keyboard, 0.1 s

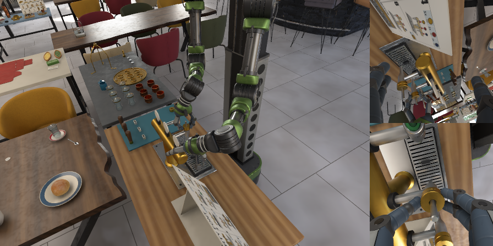R -61 796 888, 4 100 2, 93 -5 35, 28, tips 0 -23 145, 12 23 146, -12 22 147. L -52 710 614, -37 84 40, -93 -35 -11, 126, tips 0 75 146, 12 -74 147, -12 -74 147. Base. Camera 1003, -5 66 75, 100 8 0

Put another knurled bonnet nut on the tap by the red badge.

R> f1 x7 thumb 0 -13 4 index 0 11 3 middle 0 11 3
